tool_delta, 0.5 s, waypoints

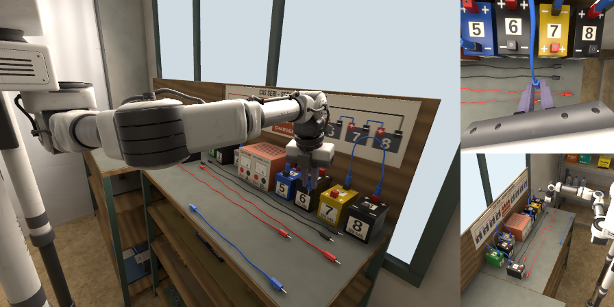R 235 271 540, 22 97 13, 79 -10 -61, 13. Base. Camera 410, 1 33 94, 100 -4 0

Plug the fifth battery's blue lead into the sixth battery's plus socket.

R618494478499544521487 B500500500
